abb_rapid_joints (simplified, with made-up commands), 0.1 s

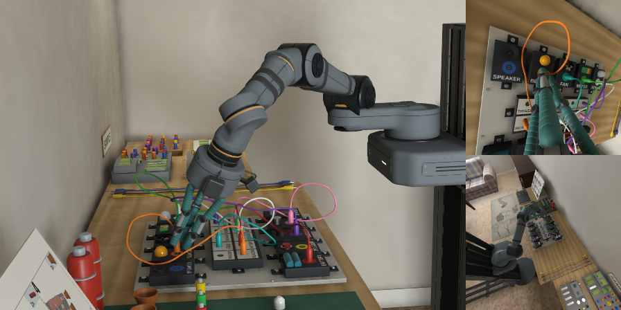R joints 2 -56 62 54 -53 74 -11, 635 333 61, 43 -21 -88, 75 -46 48, 15. Torso joints 712. Camera 596 1640 515, -5 -98 -21, -100 6 -3
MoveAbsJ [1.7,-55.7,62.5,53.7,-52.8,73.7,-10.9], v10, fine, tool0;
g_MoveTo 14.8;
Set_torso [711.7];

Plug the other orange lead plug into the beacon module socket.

MoveAbsJ [1.9,-56.4,63.0,53.9,-53.4,73.3,-9.6], v40, fine, tool0;
g_MoveTo 0.0;
